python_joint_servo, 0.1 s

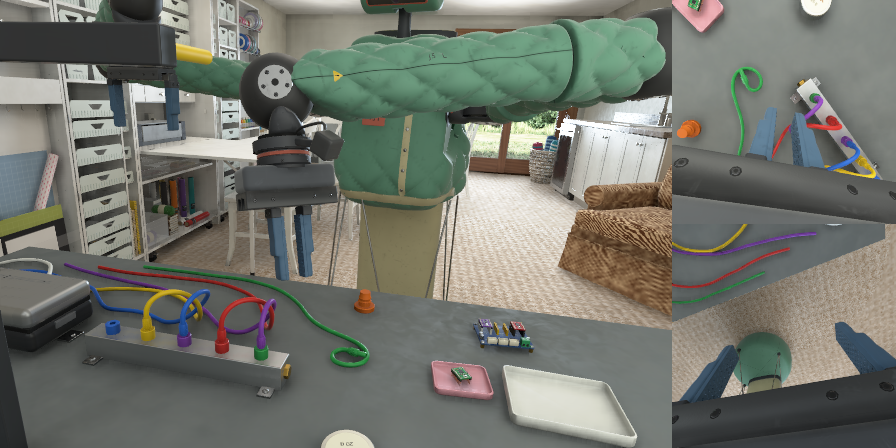R joints 104 66 -90 118 -79 98 -127, 651 -353 258, 0 0 -100, 0 -100 0, 110. L joints 98 25 -101 91 81 -88 112, 867 46 119, 20 21 -96, 72 -69 0, 18. Torso joints 531. Camera 1301 242 316, -91 -30 -28, -33 94 4
right.servo_j([1.819, 1.155, -1.573, 2.067, -1.381, 1.717, -2.216])
right.gripper.move(0.110)
left.servo_j([1.704, 0.438, -1.764, 1.590, 1.413, -1.534, 1.963])
left.gripper.move(0.018)
torso.move(0.531)

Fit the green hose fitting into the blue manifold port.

left.servo_j([1.694, 0.483, -1.777, 1.618, 1.452, -1.606, 2.311])
